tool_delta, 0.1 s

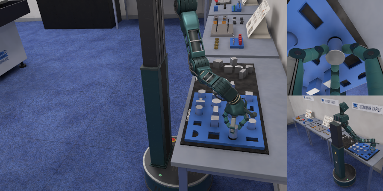R 348 804 980, 0 100 0, -100 0 -9, 32, tips 0 -24 152, 21 12 152, -21 12 152. Base. Camera 1708, -5 51 86, 100 10 0

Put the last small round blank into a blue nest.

R500500502500500500485t500514494i481489490m519489490 B500500500
